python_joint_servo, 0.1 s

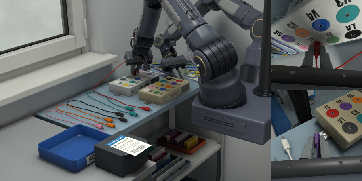R joints 15 70 12 69 -4 90 35, 419 -144 16, -73 40 -56, 49 87 0, 13. L joints -26 57 -11 94 -29 -1 10, 591 -33 63, 52 -34 -78, 59 81 3, 13. Torso joints 521. Base. Camera -622 1415 707, 60 -71 -36, -77 -63 -3
right.servo_j([0.255, 1.220, 0.201, 1.198, -0.072, 1.578, 0.602])
right.gripper.move(0.013)
left.servo_j([-0.456, 0.999, -0.191, 1.637, -0.511, -0.017, 0.171])
left.gripper.move(0.013)
torso.move(0.521)
base.move(0.000, 0.000, 0.000)

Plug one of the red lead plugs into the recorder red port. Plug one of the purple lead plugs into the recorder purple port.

right.servo_j([0.254, 1.221, 0.202, 1.194, -0.072, 1.582, 0.603])
right.gripper.move(0.000)
left.servo_j([-0.450, 1.030, -0.194, 1.623, -0.511, -0.010, 0.171])
left.gripper.move(0.000)
torso.move(0.520)
